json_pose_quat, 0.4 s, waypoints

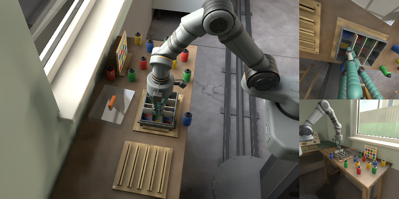R 560 12 78, 1 0 -100, 87 -50 1, 7. Base. Camera 473 742 1046, 11 -63 -77, -98 -19 1
{"arm": {"position": [0.560, 0.012, 0.078], "rotation": [0.004, 0.865, 0.502, 0.004], "gripper": 0.007}, "base": [0.000, 0.000, 0.000]}

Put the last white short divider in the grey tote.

{"arm": {"position": [0.560, 0.012, 0.051], "gripper": 0.000}}
